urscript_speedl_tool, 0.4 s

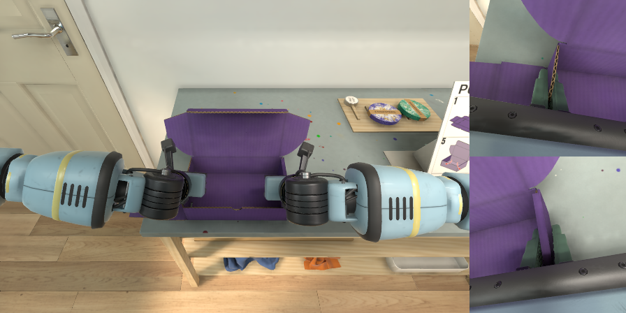R 122 494 336, 1 73 68, 100 0 -2, 16. L -115 503 357, 7 71 70, 99 0 -10, 3. Base. Head 0 50. Camera 527, 0 76 65, 100 0 0

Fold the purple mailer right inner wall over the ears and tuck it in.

speedl(in_tool([0.018, 0.001, -0.018, 0.00, 0.00, 0.00]), a=5) # right
rq_move(219) # right
speedl(in_tool([0.000, 0.000, 0.000, 0.00, 0.00, 0.00]), a=5) # left
rq_move(248) # left
set_base([0.000, 0.000, 0.000])
set_head([0.00, 0.00])
